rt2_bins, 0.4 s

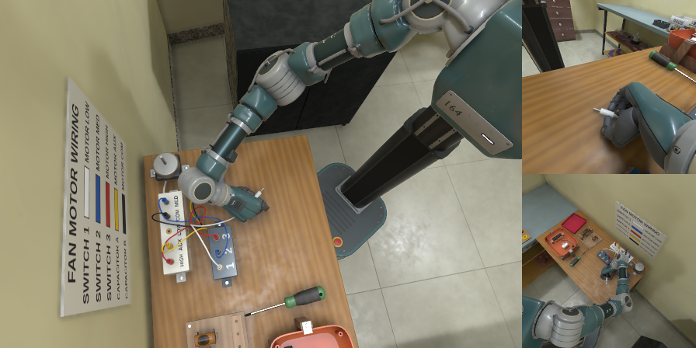R 400 -188 -3, -47 -9 -88, -19 98 0, 2, tips 18 33 107, 18 58 108, 6 44 74, -10 41 65, -21 39 59. Base. Camera 578 -34 865, -25 -22 -94, -77 64 6

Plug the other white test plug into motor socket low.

0 128 128 128 128 128 128 255 129 135 124 130 121 124 128 128 125 128 128 125 128 128 126 128 128 128
